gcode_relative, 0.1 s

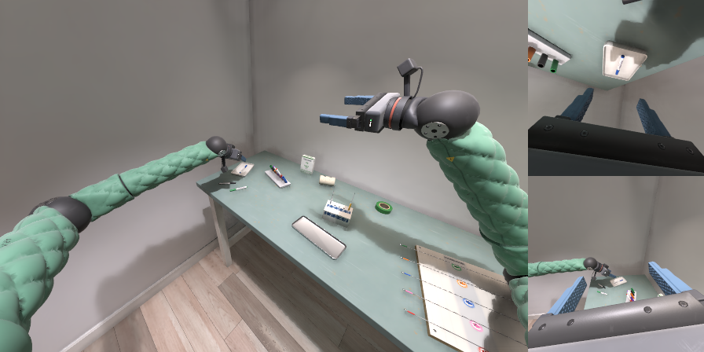R 635 -216 443, 77 63 -10, 64 -73 24, 110. L 992 114 114, 71 -29 -64, 38 93 1, 77. Camera 151 -4 553, 83 -3 -55, -3 -100 0

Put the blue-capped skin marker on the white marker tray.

T1 G91 G1 X0.0 Y0.1 Z0.0
T2 G91 G1 X-0.3 Y0.3 Z0.8
